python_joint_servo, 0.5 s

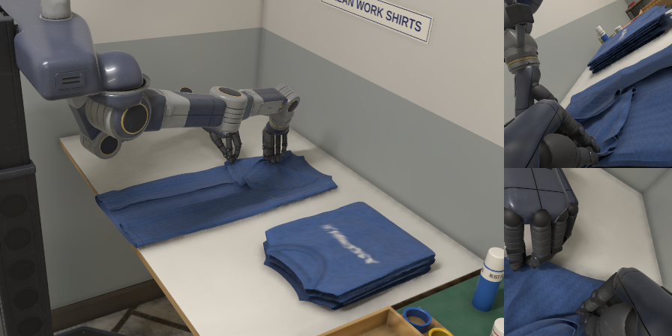R joints -16 77 -85 5 104 -60 -51, 652 43 840, -9 -19 -98, 41 89 -21, 0, tips 14 52 121, 23 55 127, 4 43 124, -13 47 122, -28 49 109. L joints 9 25 3 72 58 -79 -76, 555 112 831, 19 -36 -91, -43 81 -41, 0, tips 13 -44 125, 21 -51 126, 2 -48 125, -12 -46 122, -28 -49 110. Torso joints 579. Base. Camera -320 -1288 1692, 50 73 -47, 84 -53 7
right.servo_j([-0.275, 1.346, -1.489, 0.091, 1.811, -1.052, -0.892])
right.gripper.move(0.000)
right.move_thumb(0.014, 0.052, 0.121)
right.move_index(0.023, 0.055, 0.127)
right.move_middle(0.004, 0.043, 0.124)
right.move_ring(-0.013, 0.047, 0.122)
right.move_little(-0.028, 0.049, 0.109)
left.servo_j([0.154, 0.439, 0.045, 1.256, 1.005, -1.379, -1.320])
left.gripper.move(0.000)
left.move_thumb(0.013, -0.044, 0.125)
left.move_index(0.021, -0.051, 0.126)
left.move_middle(0.002, -0.048, 0.125)
left.move_ring(-0.012, -0.046, 0.122)
left.move_little(-0.028, -0.049, 0.110)
torso.move(0.579)
base.move(0.000, 0.000, 0.000)

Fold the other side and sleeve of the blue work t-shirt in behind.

right.servo_j([-0.276, 1.346, -1.488, 0.090, 1.811, -1.053, -0.892])
right.move_thumb(0.020, 0.079, 0.104)
right.move_index(0.018, 0.027, 0.114)
right.move_middle(0.005, 0.036, 0.119)
right.move_little(-0.028, 0.050, 0.110)
left.servo_j([0.168, 0.449, 0.040, 1.289, 0.980, -1.415, -1.286])
left.move_thumb(0.021, -0.087, 0.102)
left.move_index(0.019, -0.027, 0.114)
left.move_middle(0.006, -0.037, 0.119)
